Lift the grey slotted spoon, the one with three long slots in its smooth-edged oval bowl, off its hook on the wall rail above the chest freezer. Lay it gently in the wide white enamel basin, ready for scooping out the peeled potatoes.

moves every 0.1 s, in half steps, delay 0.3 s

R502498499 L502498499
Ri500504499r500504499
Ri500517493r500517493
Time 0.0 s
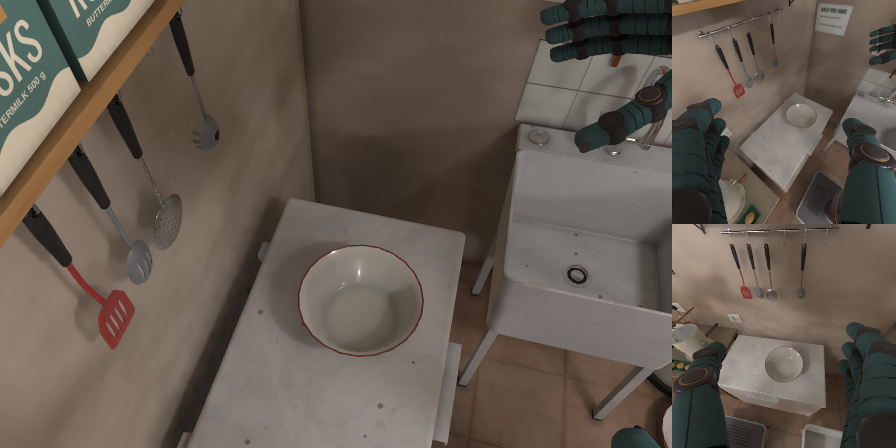C554 R582632410411545504506504600202t500381732i537616735m500616735r463616735e703576306 L529613268465548581593505537202t500620732i537383734m500383734r463383734e650599139

Ri500527487r500527487
Ri500531483r500531483 L504496499
Ri500522486r500522486
Ri500520485r500520485
R504496499i500513489r500513489
hold
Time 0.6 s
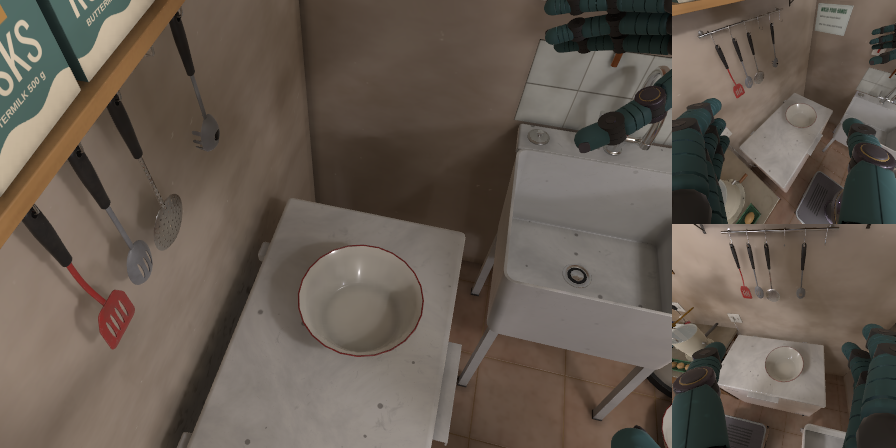C554 R582632410411545504506504600202t500381732i537644722m500616735r463644722e703576306 L529613268465548581593505537202t500620732i537383734m500383734r463383734e650599139

Rt500501500i500503497r500503497
R491498497t500506500m500494500
R474498491501502502500t500511500m500489500
R447496484501506504500t500511500m500489500
R422494475504510505500t500509499m500489499
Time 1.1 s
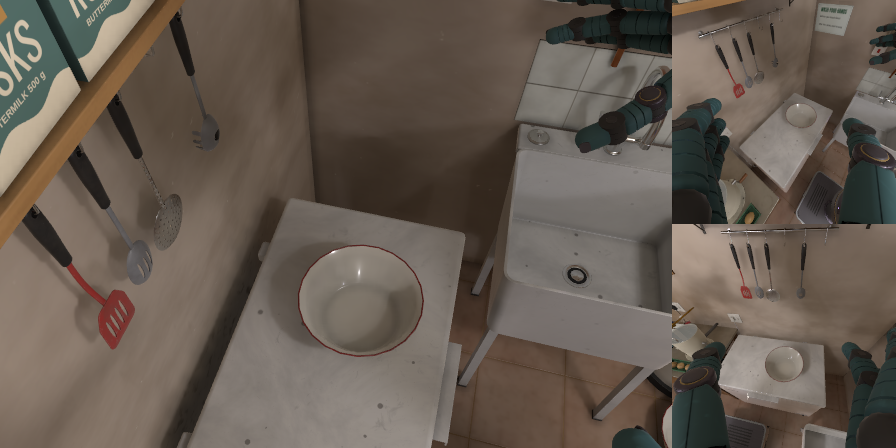C554 R582632410411545504506504600202t500381732i537663707m500616735r463663707e703576306 L529613268465548581593505537202t500620732i537383734m500383734r463383734e650599139

R403494468504512505500t500507499m500489499
R396492466504512505500t500506500m500489500
R396492466504512507500t500507500m500488500e491496505
R399494467504510507500t500508500m500487500e489494514
R401496467502510508500t500508500m500488500e489494526
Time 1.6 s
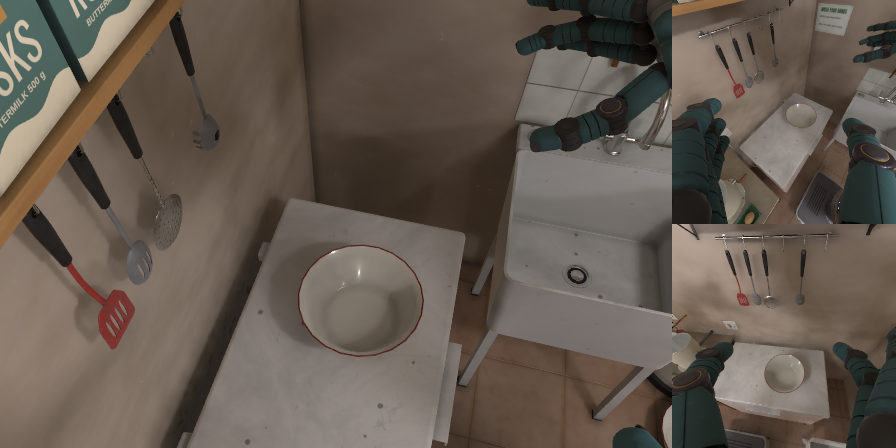C554 R566631406410542509512503599174t500396732i537664707m500598734r463664707e703576305 L529613268465548580593505538202t500620732i537383734m500383734r463383734e650599139

R398494465502510508500t500508500m500488500
R398494465502510508500t500508499m500487500
R400494465502510508500t500509499m500488500
R404494466502508508500t500510500m500488500
R409492466504508507500t500510500m500488500
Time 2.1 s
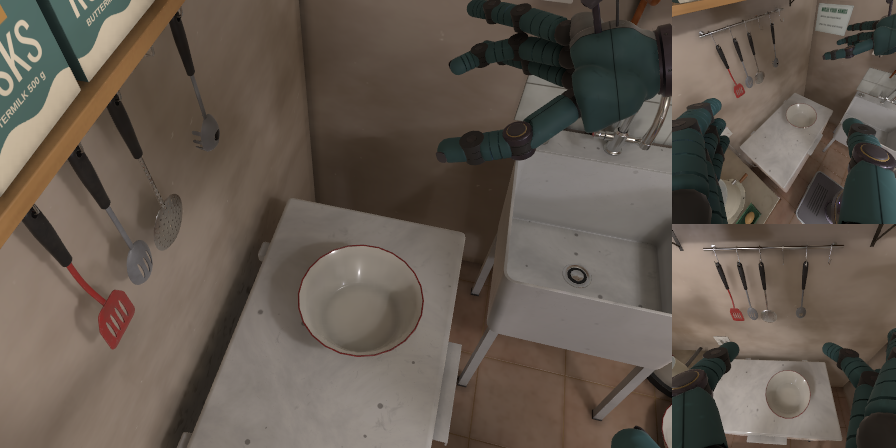C554 R534630396410539520522501598142t500407732i537664707m500577734r463664707e696573313 L529613268465548580592505538202t500620732i537383734m500383734r463383734e650599139

R418492470502506506500t500510500m500488500
R436492475501504504500t500511500m500488500
R451488481501502504500t500511500m500488500
R456486479501502504500t500510500m500488500
R450486479501502504500t500511500m500488500 L504496501
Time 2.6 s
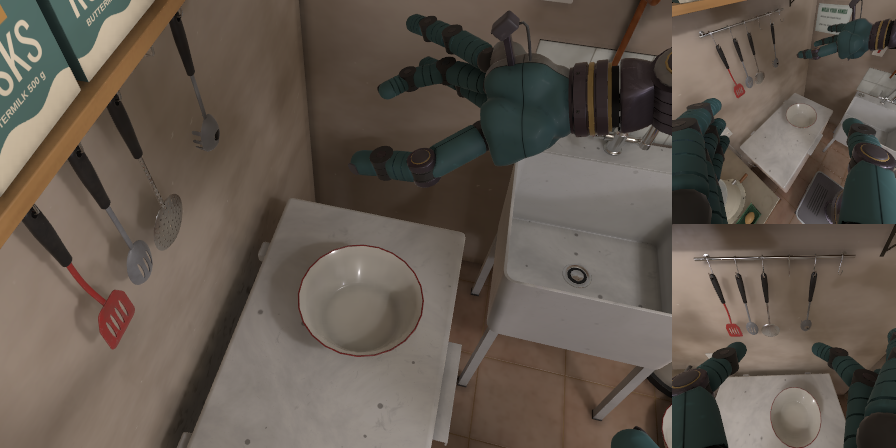C554 R511631389410535527529500596112t500420732i537664707m500560734r463664707e689571327 L528613268465548581593505538202t500620732i537383734m500383734r463383734e650599139

R429490473501504504500t500512500m500488500
R409494466501506504500t500512500m500488500
R396494464501506504500t500512500m500495500
R395494462501506504500t500512500m500496500
R397494462502504506500t500512500
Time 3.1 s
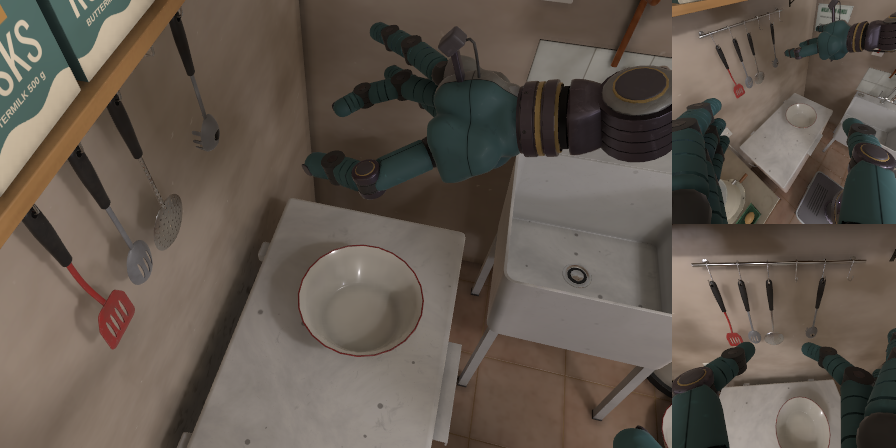C554 R495630384411534531533500595077t500436732i537664707m500542734r463664707e679572343 L529613268465548581593505538202t500620732i537383734m500383734r463383734e650599139

R401494462502504506500t500512500
R401496462502504506500t500512500
R399496463502504506500t500501499m500496499
R399498463t500506498i500494505m500487496r500494505
R407498467501502504500t500504500i500501500m500501500r500501500
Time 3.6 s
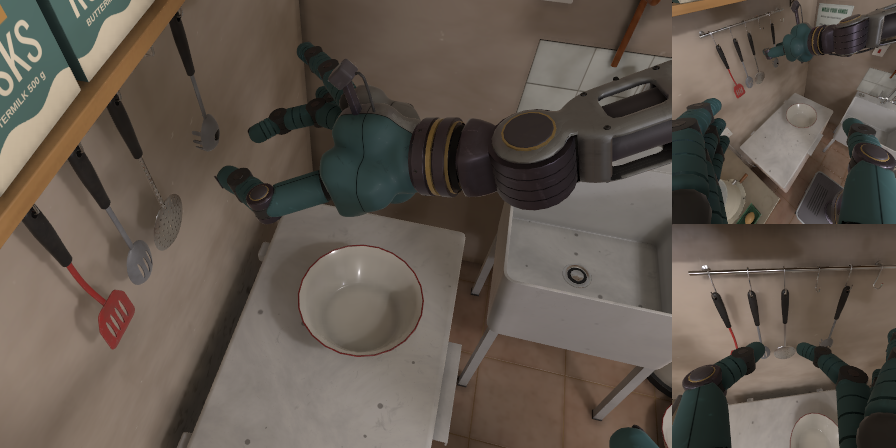C554 R467631374413533537539499592053t500453732i537664707m500534734r463664707e650576359 L528613268465548580592505538202t500620732i537383734m500383734r463383734e650600139

R432496474t500503501
R458494483500502506500t500503501m500507502
R484492494500500506500t500503499i500498502m500494499r500498502
R499492502t500509497i500490508m500483495r500490508
Rt500501500i500500499m500502500r500500499
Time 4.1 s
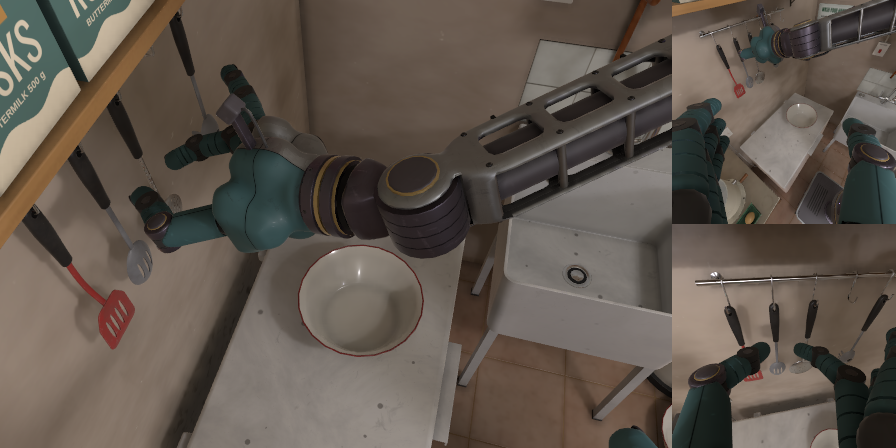C554 R442631365415533540542499591042t500461731i537663707m500531734r463663707e622584363 L528613268465548580592505538202t500620732i537383734m500383734r463383734e651600139

Ri500504497m500508502r500504497
hold
hold
hold
R507492504
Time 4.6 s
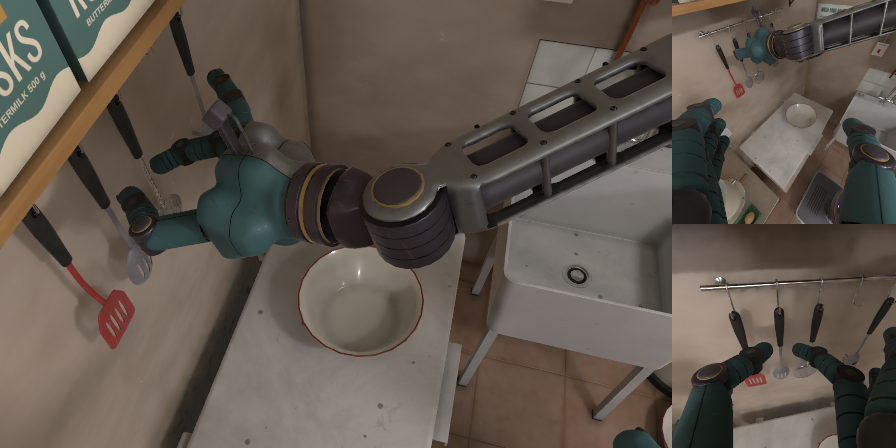C554 R439631364414531540542500591036t500465731i537662708m500530733r463662708e619585363 L529613268465548581593505538202t500620732i537383734m500383734r463383734e651600139

hold
hold
hold
hold
R495504504499500496500
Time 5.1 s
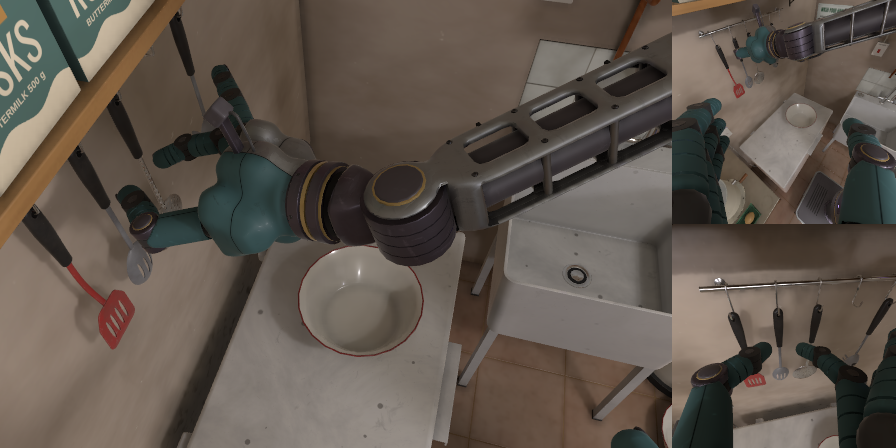C554 R440630365414531540542500591041t500464731i537664706m500533734r463664706e619585363 L528613268465548581593505537202t500620732i537383734m500383734r463383734e650600139

R485514506498500492500
R471528508495500489500
R460536512492500486500
R450544515491500484500t500502499i500498501m500496499r500498501
R449544517494498485500t500500501i500499500m500499500r500499500
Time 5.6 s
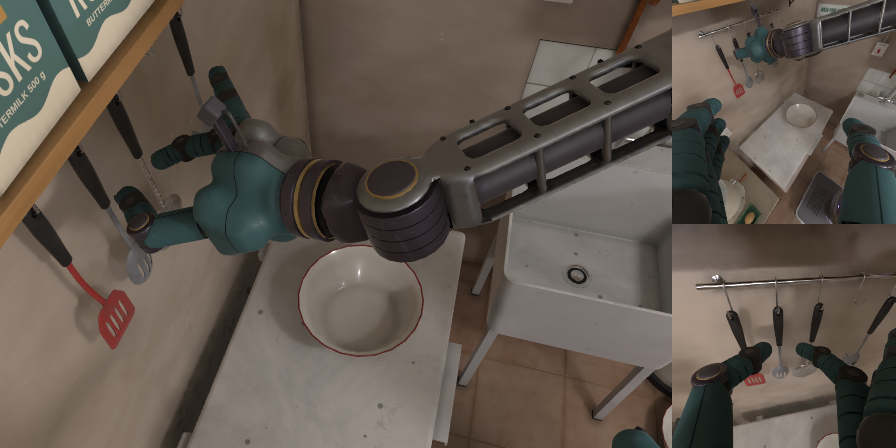C554 R438632365415534540542500591041t500464731i537664706m500533734r463664706e617586364 L529613268465548581593505537202t500620732i537383734m500383734r463383734e650600139

R453538518494498487500t500502500i500499501m500496499r500499501
R458528521495500491500t500501501i500502499m500501501r500502499
R464518519496500495500t500502499i500499501m500497499r500499501
R468516518499500496500t500499500i500500499m500501501r500500499
R473510516499500498500t500501500i500501499r500501499
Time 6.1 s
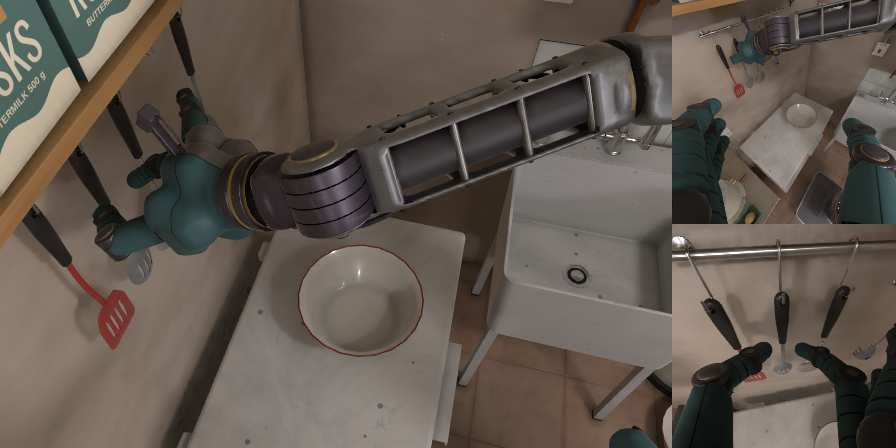C554 R424645369421549537542500591038t500465732i537663707m500531734r463663707e601595365 L528613268465548580593505538202t500620732i537383734m500383734r463383734e651600139

R481506512500500500500t500500501
R492500507
hold
hold
hold
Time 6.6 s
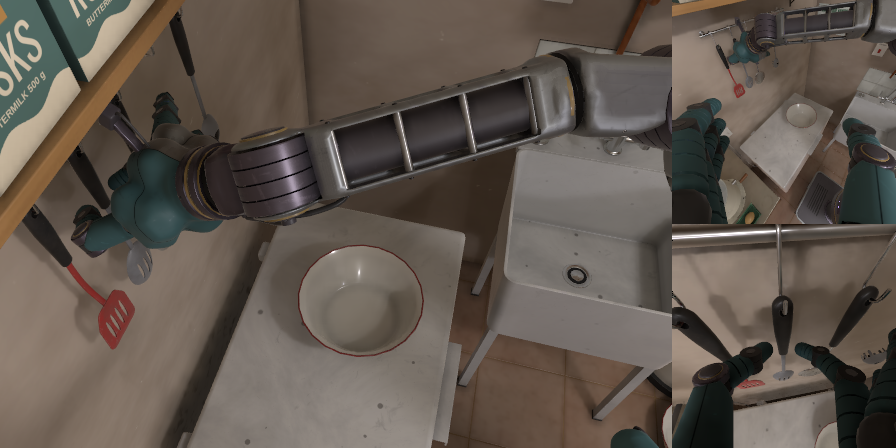C554 R415650373424554536542500591037t500466732i537665706m500531735r463665706e591602365 L528613268465548580593505538202t500620732i537383734m500383734r463383734e651600139

hold
hold
hold
R504498501
hold
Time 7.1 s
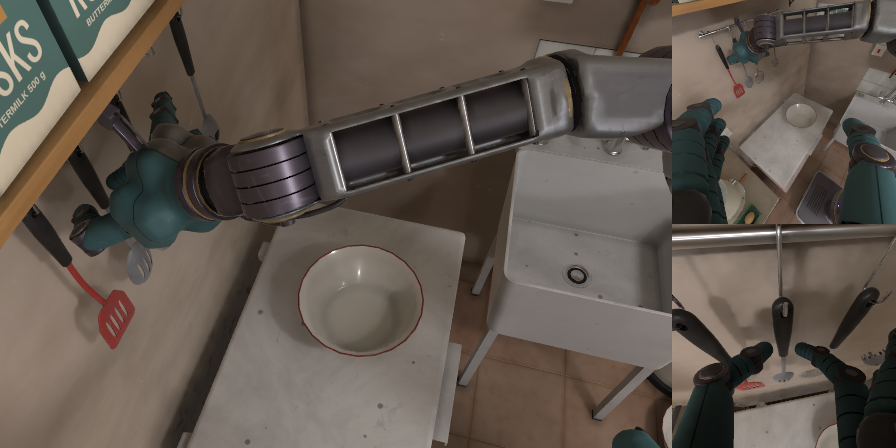C554 R415649373423553536542500591037t500466732i537665706m500532735r463665706e591602365 L528613268465548581593505537202t500620732i537383734m500383734r463383734e651600139

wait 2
R504496501t500504500m500497500
R506496500t500506500m500495500
Rt500506500m500495500
Rt500506500m500495500
Rt500506500m500495500
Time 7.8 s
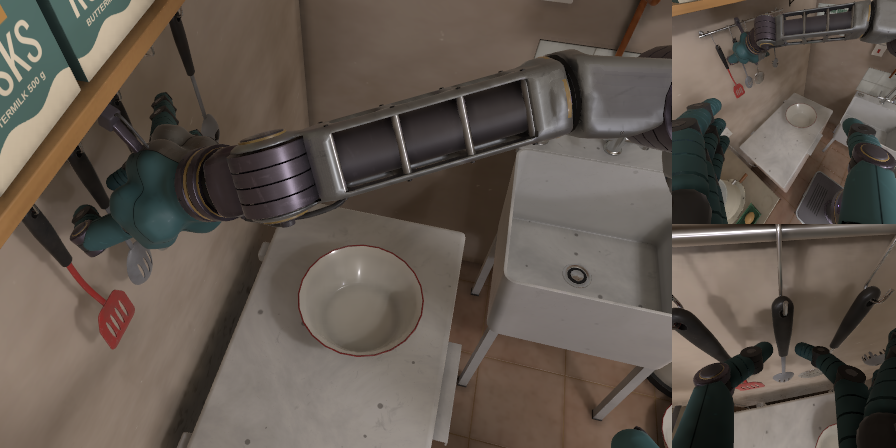C554 R415650373423553536542500591036t500467732i537665706m500531735r463665706e591602365 L528613268465548581593505537202t500620732i537383734m500383734r463383734e651600139

Rt500506500m500495500
Rt500506500m500495500
R506496500t500506500m500495500
R515494495t500504498i500498501m500494498r500498501
R525492493t500510495i500493506m500483493r500493506
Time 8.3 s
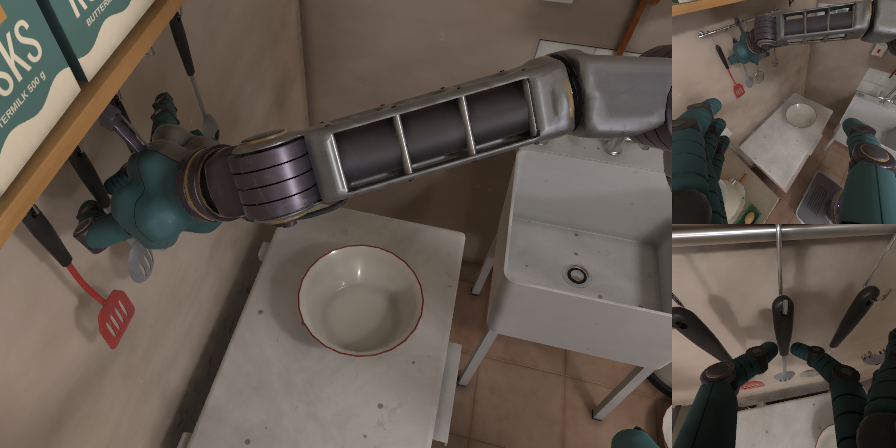C554 R415650373423553536542500591019t500476732i537665706m500523735r463665706e592602366 L528613268465548581593505537202t500620732i537383734m500383734r463383734e651600139

R536488489t500517492i500490508m500472487r500490508
R545484485t500519491i500490508m500470486r500490508
R549480483t500520492i500490508r500490508
R549478483t500519492i500490507r500490507
R545474485i500489507r500489507
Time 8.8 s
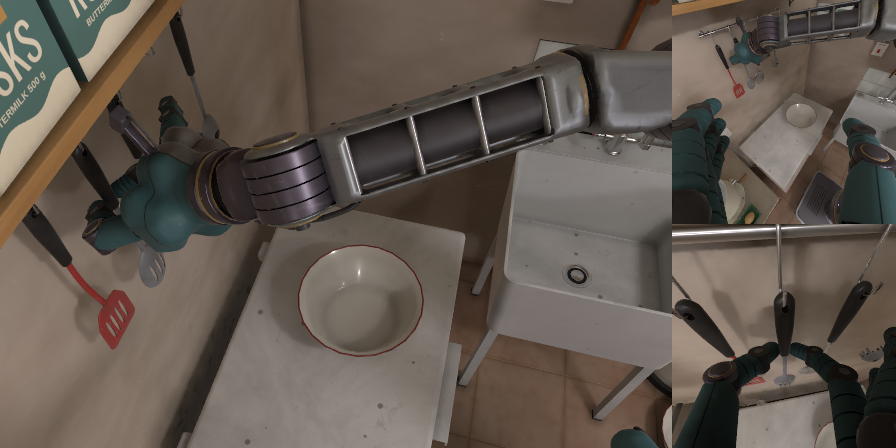C554 R419649371423553536542500591013t500479732i537658711m500520734r463658711e596599366 L528613268465548581593505537202t500620732i537383734m500383734r463383734e650600139

R543470483i500489507r500489507
R537470485i500489506r500489506
R533468486i500489506r500489506
R526468490i500489506r500489506
R523470493i500490505r500490505
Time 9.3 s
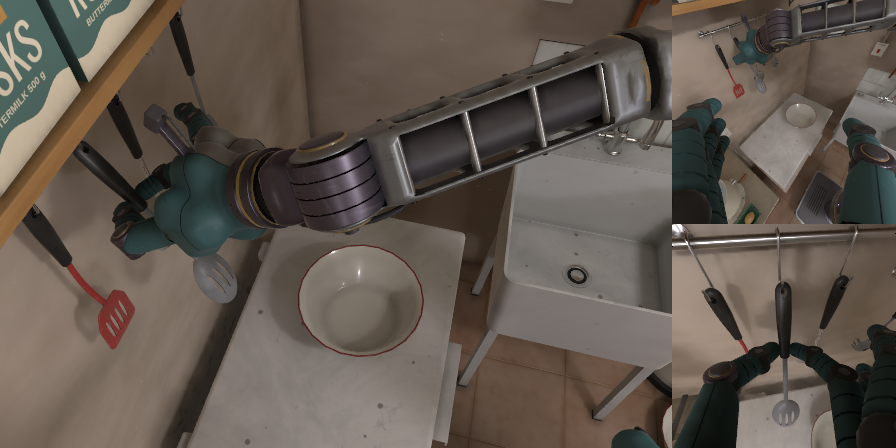C554 R431644366423552536542500591012t500479731i537642723m500520734r463642723e606592365 L528613268465548581593505537202t500620732i537383734m500383734r463383734e650600139

R519474494
R517478495
R512484499
hold
hold
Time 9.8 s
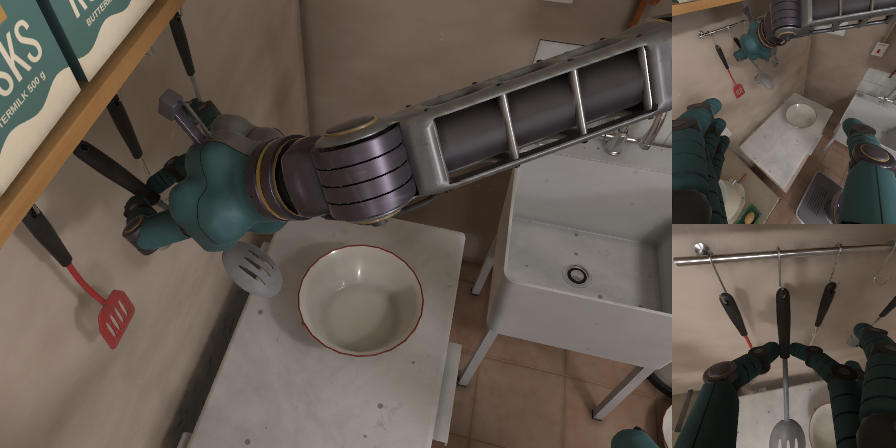C554 R437637363423553536542500591012t500479731i537626731m500520734r463626731e612588363 L528613268465548581593505537202t500620732i537383734m500383734r463383734e650600139

hold
R506488500
R508478498
R510472497
R510470499
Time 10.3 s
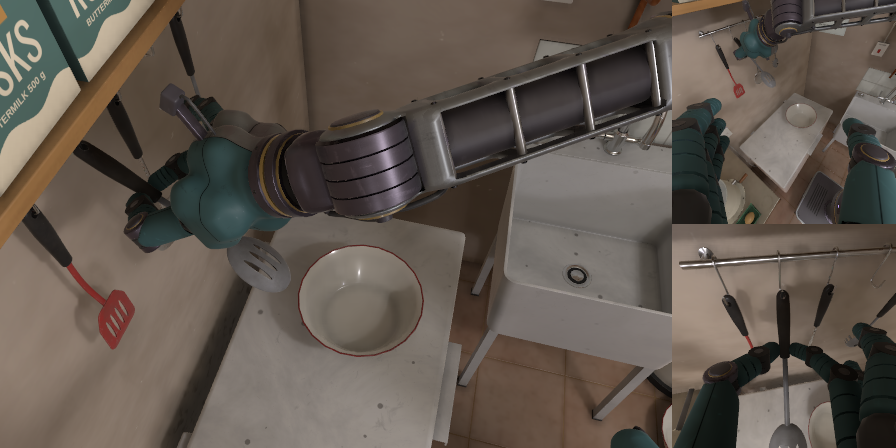C554 R438636363423553536542500591012t500479731i537625732m500520734r463625732e612588363 L528613268465548581593505537202t500620732i537383734m500383734r463383734e650600139

R508472500
R508474500
R510474497
R513472496
R517474495
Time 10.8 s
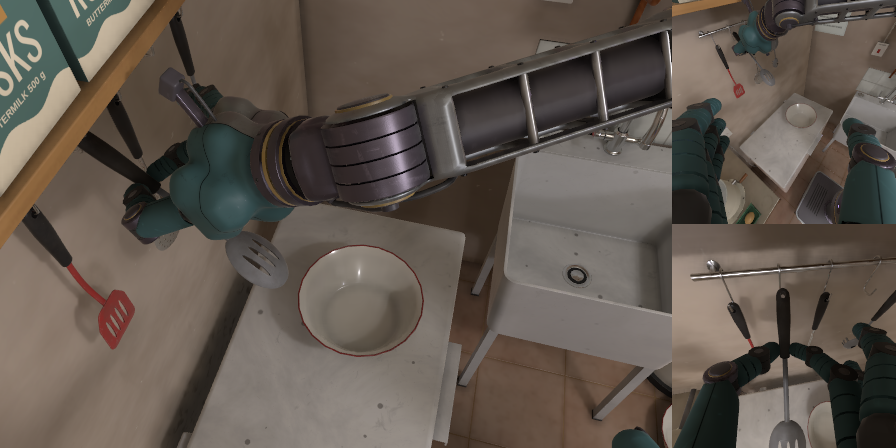C554 R439630362423553536542500591012t500480731i537625732m500520734r463625732e614587363 L529613268465548581593505537202t500620732i537383734m500383734r463383734e650600139

R517480495
R512488499
hold
hold
R502498501
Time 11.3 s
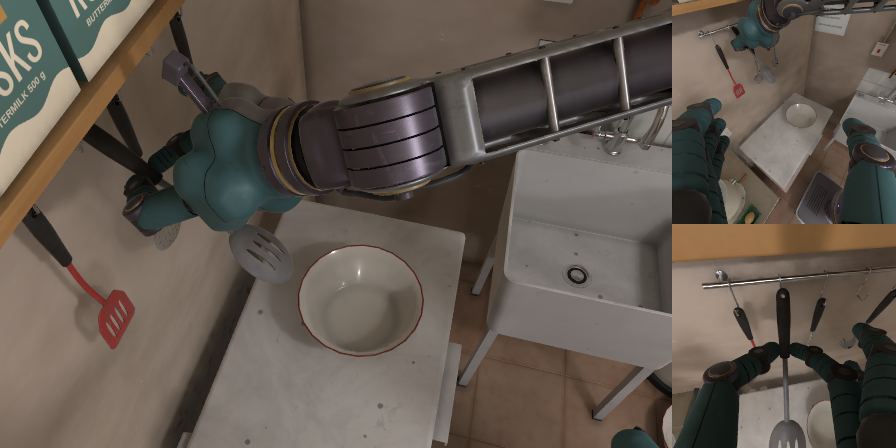C554 R442624361423553536542500591012t500480731i537625732m500520734r463625732e616585362 L528613268465548581593505537202t500620732i537383734m500383734r463383734e650600139

R506498500
R520500496
R534508494498500499500
R554520492497500497500
R569534494498500494500
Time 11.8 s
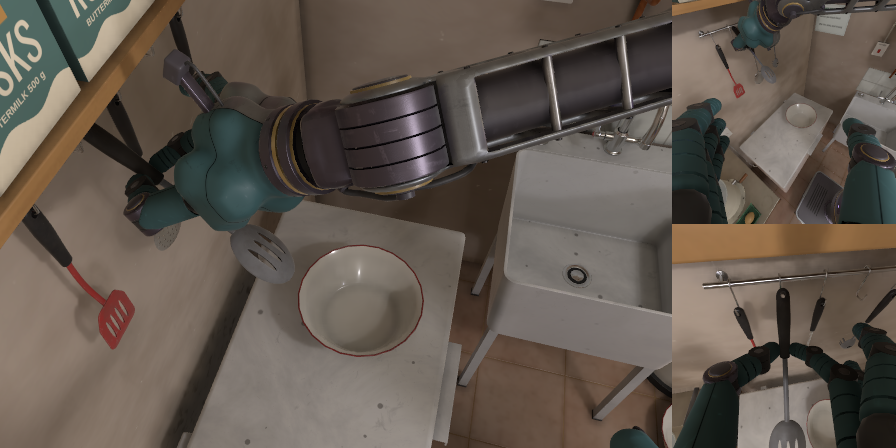C554 R443625361423553536542500591012t500480731i537625732m500520734r463625732e617585362 L528613268465548581593505537202t500620732i537383734m500383734r463383734e650600139

R574550505502502491500
R570566517502504491500
R555580532503504489500
R540588543504504486500
R530590552506506486500
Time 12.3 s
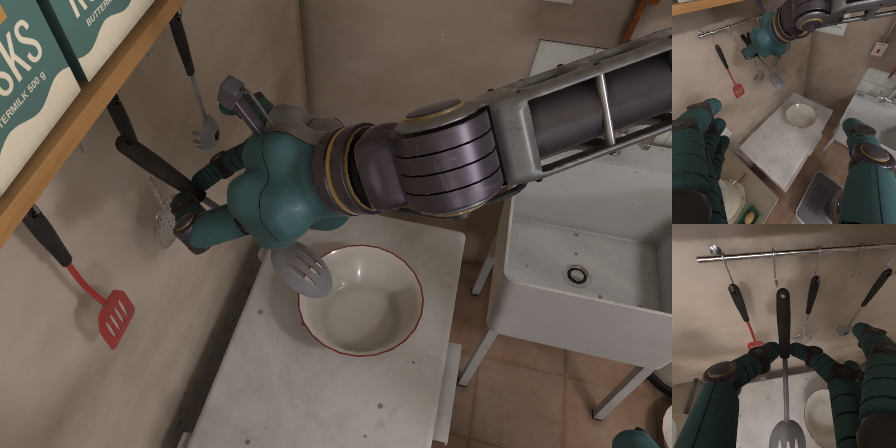C554 R458634360425555536543498590012t500480731i537625732m500520734r463625732e631580361 L529613268465548581593505537202t500620732i537383734m500383734r463383734e650600139

R527592555507506488500
R527590555507506488500
R528588554507506488500
R528588552507506488500
R526590553507506489500
